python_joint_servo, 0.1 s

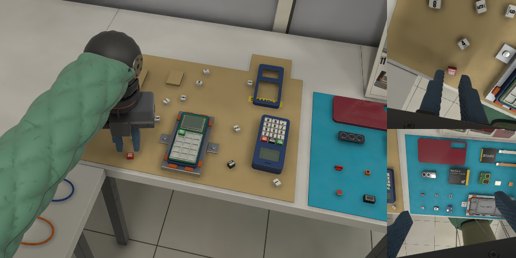R joints 92 20 -70 113 -80 108 -85, 593 81 1110, 0 0 -100, 0 -100 0, 110. L joints -18 86 13 114 84 -86 21, 576 623 845, 0 0 -100, -4 -100 0, 21. Torso joints 580. Base. Camera 98 547 1458, 64 -7 -77, -8 -100 2
right.servo_j([1.602, 0.353, -1.216, 1.979, -1.399, 1.891, -1.483])
right.gripper.move(0.110)
left.servo_j([-0.323, 1.508, 0.230, 1.995, 1.472, -1.506, 0.366])
left.gripper.move(0.021)
torso.move(0.580)
base.move(0.000, 0.000, 0.000)

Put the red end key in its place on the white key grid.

left.servo_j([-0.326, 1.517, 0.217, 1.994, 1.474, -1.487, 0.378])
